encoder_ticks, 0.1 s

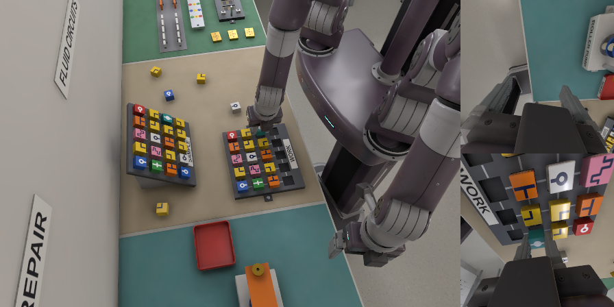R joints -37 23 33 113 -25 24 -19, 288 -62 50, -5 -25 -97, 99 -17 0, 29. L joints 46 11 14 124 0 31 19, 266 401 167, -1 -1 -100, 91 -42 0, 94. Torso joints 750. Base. Camera 572 498 868, -17 -52 -84, -94 34 -2
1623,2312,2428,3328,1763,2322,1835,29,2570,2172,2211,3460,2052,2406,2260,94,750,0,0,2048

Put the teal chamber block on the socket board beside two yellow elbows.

1622,2326,2443,3315,1745,2305,1856,0,2571,2171,2211,3460,2052,2406,2260,94,750,0,0,2048
